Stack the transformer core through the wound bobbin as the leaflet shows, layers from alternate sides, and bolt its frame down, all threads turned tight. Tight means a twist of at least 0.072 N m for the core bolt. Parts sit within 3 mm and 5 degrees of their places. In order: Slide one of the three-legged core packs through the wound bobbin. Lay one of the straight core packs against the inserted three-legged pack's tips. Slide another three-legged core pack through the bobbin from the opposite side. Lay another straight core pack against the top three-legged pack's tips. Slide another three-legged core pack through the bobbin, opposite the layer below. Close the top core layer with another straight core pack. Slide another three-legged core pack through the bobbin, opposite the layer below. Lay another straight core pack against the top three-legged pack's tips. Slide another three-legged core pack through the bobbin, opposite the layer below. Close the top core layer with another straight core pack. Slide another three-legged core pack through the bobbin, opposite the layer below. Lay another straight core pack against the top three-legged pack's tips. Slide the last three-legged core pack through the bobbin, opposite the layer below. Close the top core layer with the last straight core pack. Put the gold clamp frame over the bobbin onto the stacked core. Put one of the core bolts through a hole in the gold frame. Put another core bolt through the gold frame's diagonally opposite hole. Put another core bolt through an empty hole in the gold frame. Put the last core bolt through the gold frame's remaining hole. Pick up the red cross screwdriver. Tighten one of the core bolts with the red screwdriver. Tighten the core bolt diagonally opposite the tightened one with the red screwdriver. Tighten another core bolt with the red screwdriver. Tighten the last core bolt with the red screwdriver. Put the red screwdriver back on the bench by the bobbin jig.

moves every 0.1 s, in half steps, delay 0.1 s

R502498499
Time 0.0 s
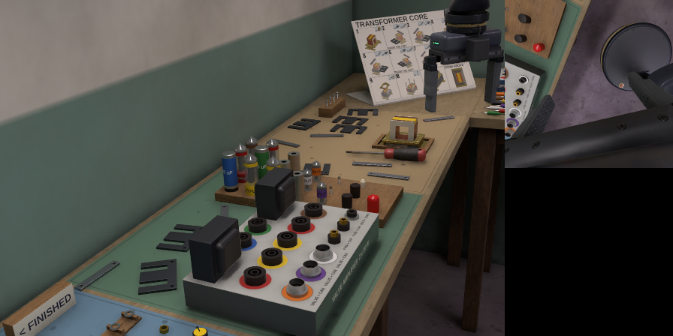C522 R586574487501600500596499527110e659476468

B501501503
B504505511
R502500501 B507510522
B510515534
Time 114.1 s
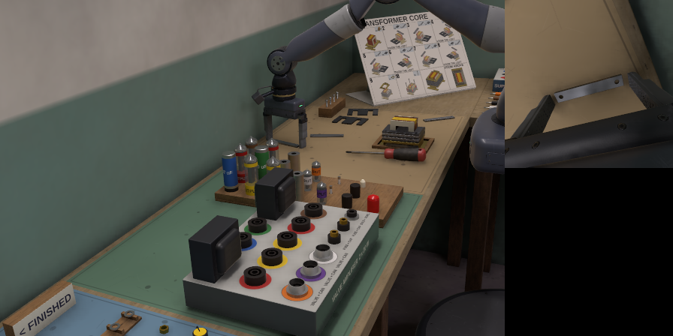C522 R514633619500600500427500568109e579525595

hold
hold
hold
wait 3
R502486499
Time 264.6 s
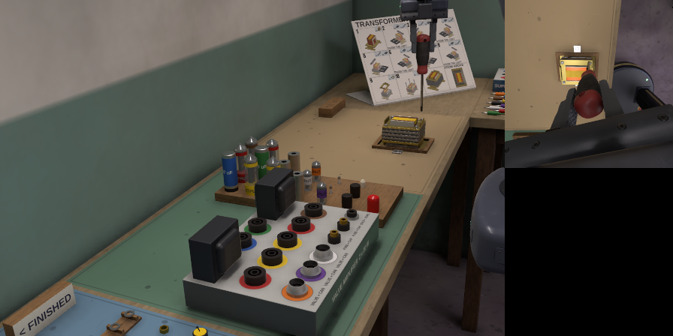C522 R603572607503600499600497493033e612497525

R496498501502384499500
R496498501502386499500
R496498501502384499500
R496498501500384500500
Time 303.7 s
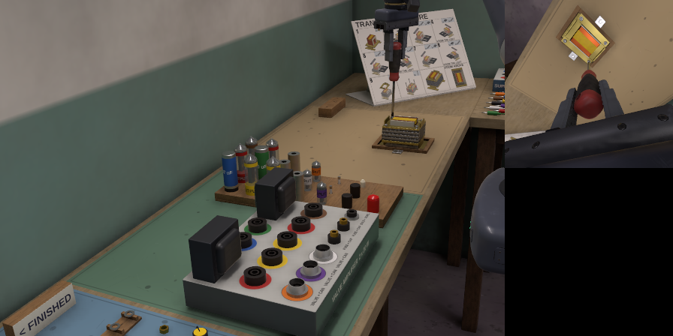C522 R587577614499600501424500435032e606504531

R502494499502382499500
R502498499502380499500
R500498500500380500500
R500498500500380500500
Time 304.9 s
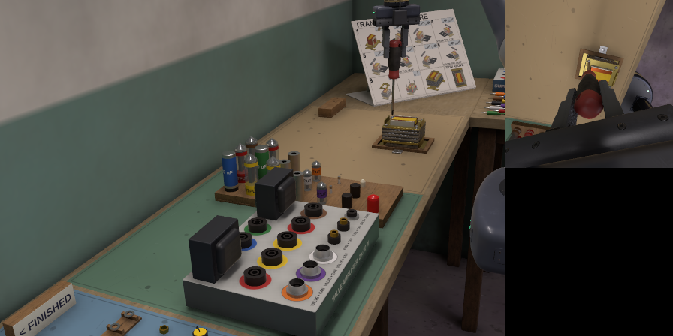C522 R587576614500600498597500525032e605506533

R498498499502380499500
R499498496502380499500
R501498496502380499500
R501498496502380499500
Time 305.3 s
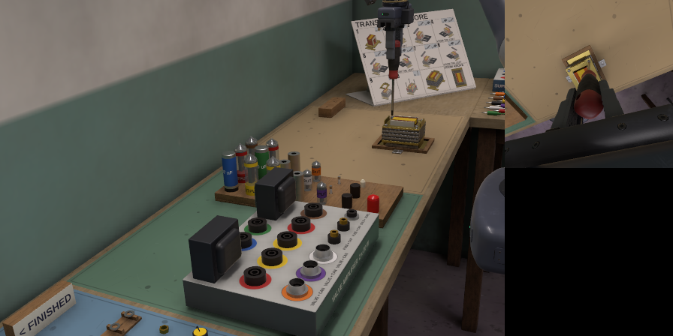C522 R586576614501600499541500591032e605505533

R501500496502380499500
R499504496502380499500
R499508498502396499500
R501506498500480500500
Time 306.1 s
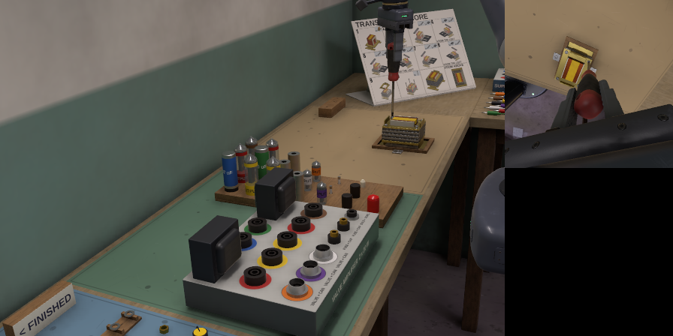C522 R586578614502600500491500600032e604505533

R502502499499622502500
R502502499499622502500
R500502500500620500500
R499502498500622500500
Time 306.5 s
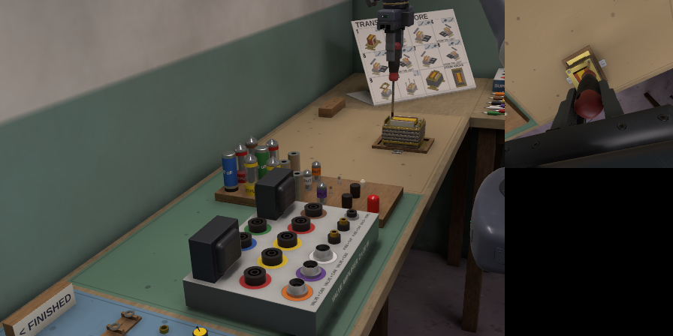C522 R587578615501600499579500561032e605506533

R502502499500622500500
R504502499499620502500
R504502499499620502500
R501502498500622500500
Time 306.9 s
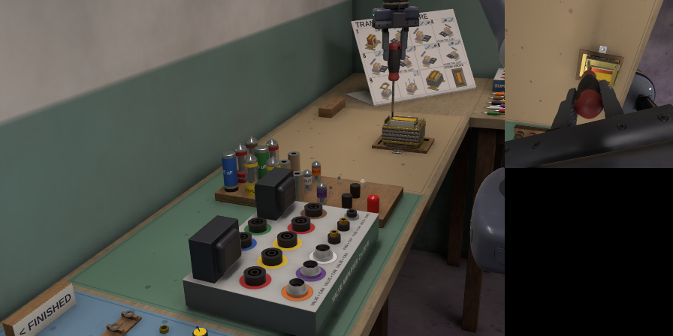C522 R587578615500600498599500487032e605506534

R501502498500622500500
R501502498500622500500
R501502498501620502500
R501502498501620502500
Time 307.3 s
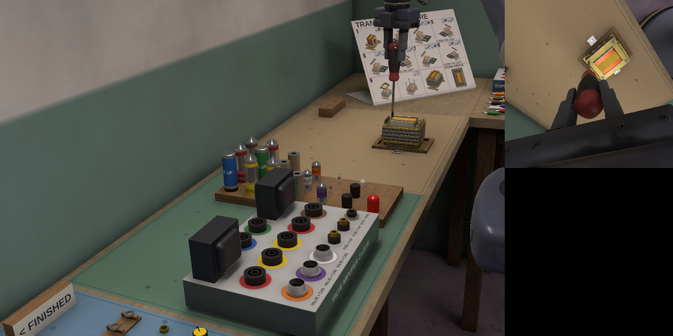C522 R587578614499600499552500414032e605505533

R501502498501622502500
R501502498498622501500
R499502498498622501500
R499502496500622500500
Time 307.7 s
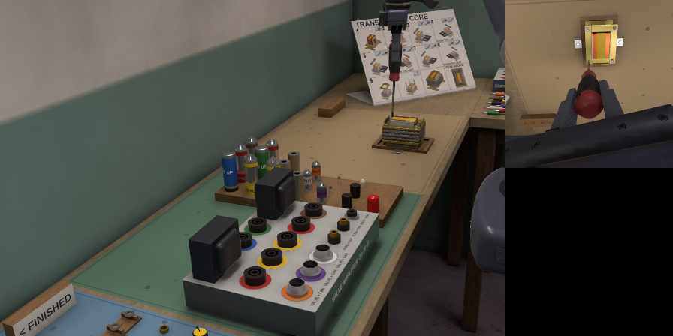C522 R587578614499600501466500406032e606504532

R499502496500612500500
R501502498501570502500
R501502498500526500500
hold
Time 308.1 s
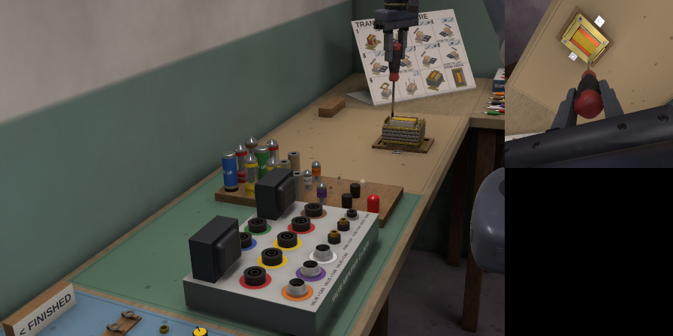C522 R587578614499600502410500456032e605503531

hold
R502494499500448500500
R502488499500398500500
R502488499500382500500
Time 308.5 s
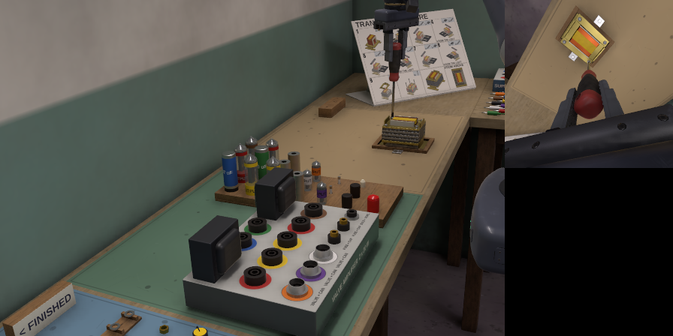C522 R587578614500600502417500444032e605504531

R502494499502382499500
R502498499502380499500
R502498499500380500500
R500498500500382500500
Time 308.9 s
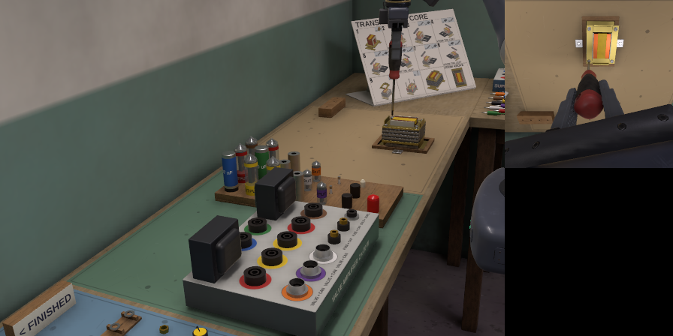C522 R587576614498600500503500400032e606505532

R500498500502380499500
R500498500502380499500
R499498498500380500500
R499498498500380500500
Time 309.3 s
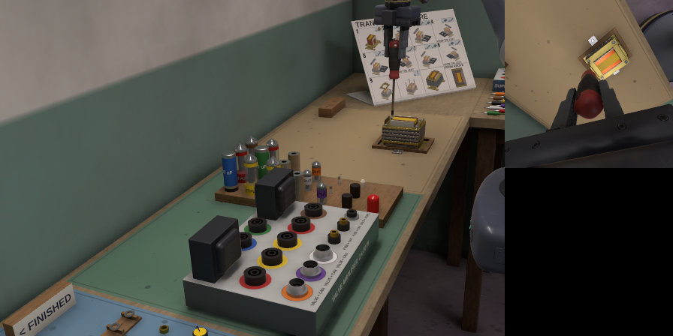C522 R587576615499600499580500440032e605506533

R499498498502380499500
R498498499502382499500
R498498499502380499500
R499498498502380499500
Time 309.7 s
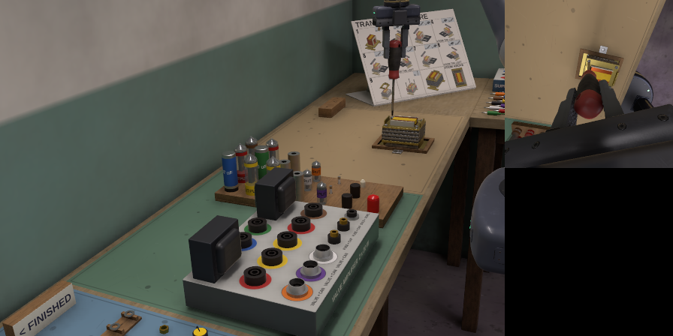C522 R587576615500600498599500513032e605506533

R499498496502380499500
R499498496501380498500
R499498496501380498500
R501498496500380500500
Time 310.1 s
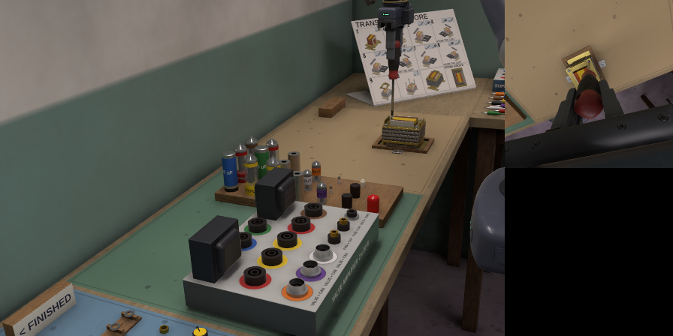C522 R586576614502600499541500591032e604505533

R501500496500380500500
R501506498502382499500
R501510498502396499500
R501506498500480500500
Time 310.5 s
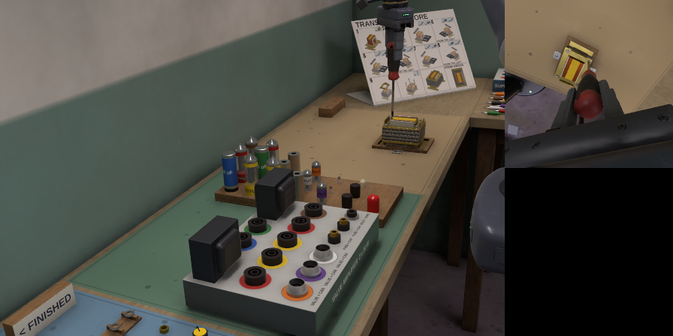C522 R587578614502600501455500589032e605505532

R499502498500570500500
R500502500498612501500
R500502500498620501500
R502502499500622500500
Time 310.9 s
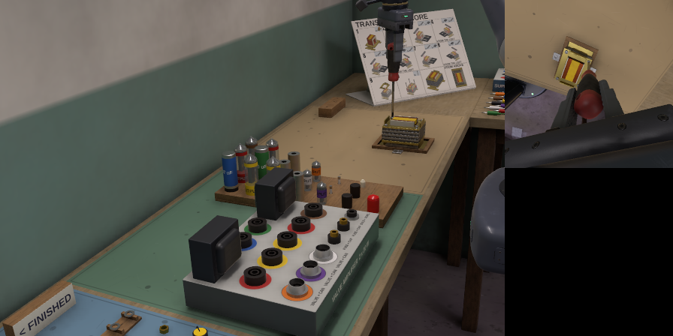C522 R586578614502600500501500600032e604506533

R502502499500622500500
R502502499499622502500
R502502499498622501500
R499502498500622500500
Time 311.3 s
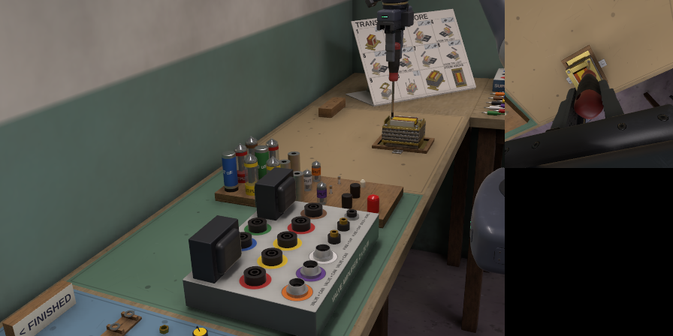C522 R587578615501600499579500561032e605506534

R501502498500620500500
R502502499501622502500
R502502499499622502500
R501502498498620501500
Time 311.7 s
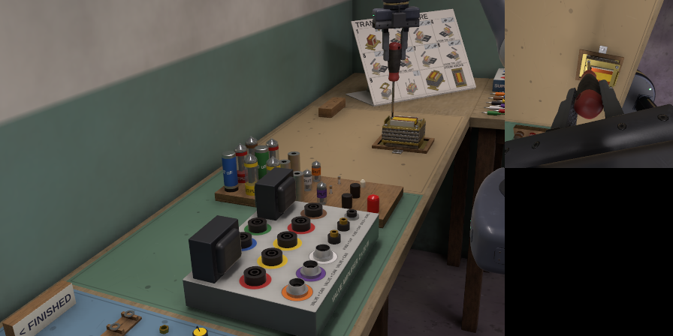C522 R587578615500600499599500487032e605506533

R501502498500620500500
R501502498501620502500
R501502498501622502500
R501502498501620502500
